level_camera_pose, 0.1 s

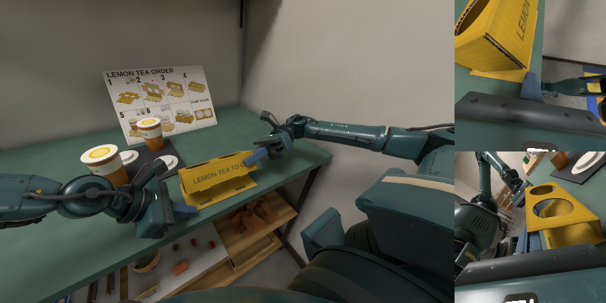R 54 267 322, -80 22 -56, -37 55 75, 2. L -90 343 218, 64 70 32, 43 3 -90, 0. Base. Head -32 36. Camera 358, 0 59 81, 100 0 0
R514567330420522444463555575002 L478586305564570532543503410000 B500500500 E500500

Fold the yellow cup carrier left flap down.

R514571330418526449461540583000 L478588305563571531543502410000 E501500
